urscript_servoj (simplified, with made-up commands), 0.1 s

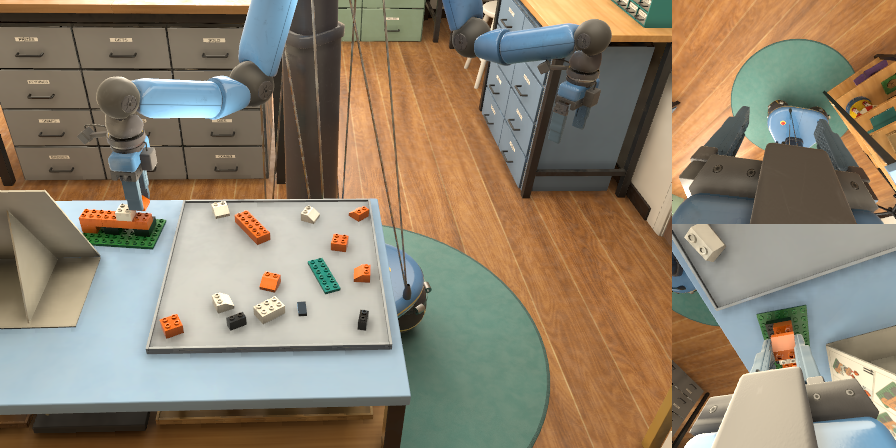R joints 85 16 93 0 -110 -129, 116 -663 952, 0 0 -100, 69 -73 0, 30. L joints 0 21 92 0 -113 0, 551 217 983, 0 0 -100, 0 -100 0, 94. Torso joints 771. Base. Camera 1158 -1092 1698, -58 55 -60, 67 74 2
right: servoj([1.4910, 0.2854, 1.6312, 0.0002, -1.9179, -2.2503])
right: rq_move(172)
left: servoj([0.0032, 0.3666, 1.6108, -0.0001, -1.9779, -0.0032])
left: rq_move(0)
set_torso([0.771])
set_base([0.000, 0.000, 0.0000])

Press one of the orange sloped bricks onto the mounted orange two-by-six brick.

right: servoj([1.4905, 0.2824, 1.6195, 0.0002, -1.9033, -2.2498])
right: rq_move(199)
set_base([0.000, 0.000, 0.0003])
